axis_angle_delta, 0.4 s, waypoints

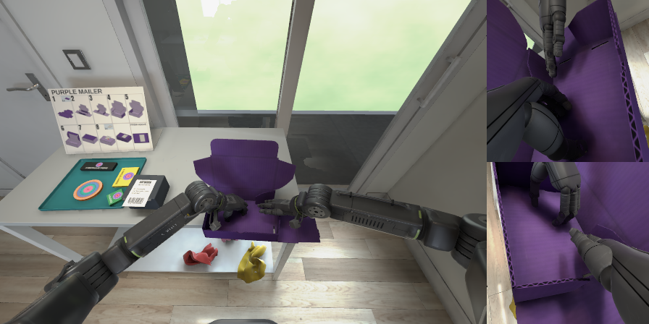R 429 -115 821, -22 9 -97, 77 62 -12, 23, tips 47 87 63, 23 121 81, 4 124 91, -15 122 82, -33 103 72. L 457 27 814, 0 1 -100, -48 88 1, 44, tips 12 -12 104, 17 -69 105, 3 -68 104, -11 -71 102, -23 -72 92. Base. Head 0 45. Camera 132 -1 1415, 71 0 -71, 0 -100 0

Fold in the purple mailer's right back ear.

right position: 0.1 0.0 0.0; gripper: 2.4; index: 0.0 0.0 0.0; middle: 0.0 0.5 -0.6; ring: -0.1 0.2 -0.3
left position: -0.1 0.2 -1.0; rotation: 0.79 0.61 0.01 1.0; gripper: 4.7; thumb: 0.0 0.2 0.0; index: 0.0 -0.1 0.0; middle: 0.0 -0.2 0.1; ring: 0.0 -0.1 0.0; little: 0.0 0.0 0.0
head: 0.0 -0.1
